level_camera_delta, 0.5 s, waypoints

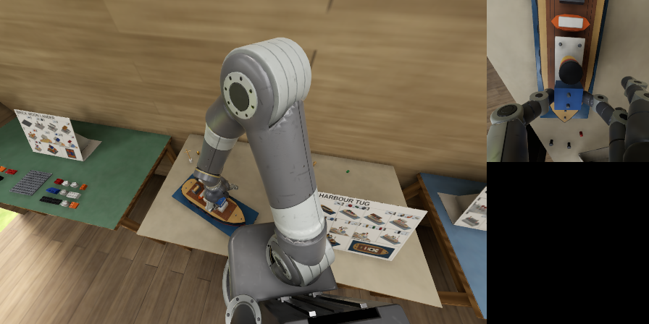R -112 772 318, 2 100 3, 53 -4 85, 38, tips 0 -32 175, 30 96 176, 0 30 177, -30 97 176. Base. Camera 926, 0 82 57, 100 0 0

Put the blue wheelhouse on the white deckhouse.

R500506501500502500485t500514496i500500500m500478493r500500500 B500500500
